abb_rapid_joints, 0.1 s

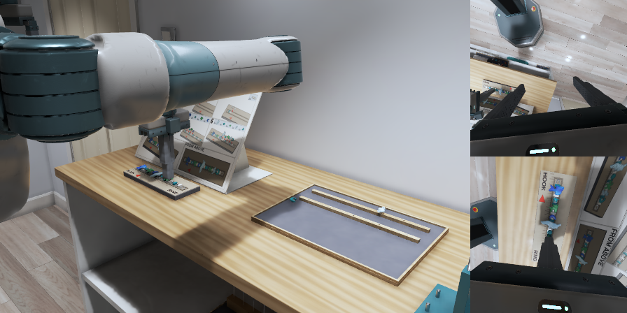R joints 88 26 -98 101 -93 81 10, 589 -80 41, 0 0 -100, 91 -41 0, 0. L joints 114 54 -90 115 -69 101 -117, 503 286 301, 0 0 -100, 0 100 0, 128. Torso joints 706. Base. Camera -302 -592 456, 88 32 -34, 34 -94 -1
T_ROB_R: MoveAbsJ [88.2,25.6,-98.4,100.6,-93.4,81.0,9.5], vmax, fine, tool0;
T_ROB_R: g_MoveTo 0.0;
T_ROB_L: MoveAbsJ [114.1,53.6,-90.2,115.1,-68.7,101.1,-116.5], vmax, fine, tool0;
T_ROB_L: g_MoveTo 128.0;
Set_torso [705.8];
Set_base [0.0,0.0,0.0];

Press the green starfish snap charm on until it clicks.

T_ROB_R: MoveAbsJ [88.6,25.8,-98.1,101.0,-93.0,81.5,9.8], vmax, fine, tool0;
T_ROB_R: g_MoveTo 0.3;
T_ROB_L: MoveAbsJ [114.3,53.7,-90.0,115.3,-68.5,101.3,-116.3], vmax, fine, tool0;
Set_base [0.2,0.0,0.0];
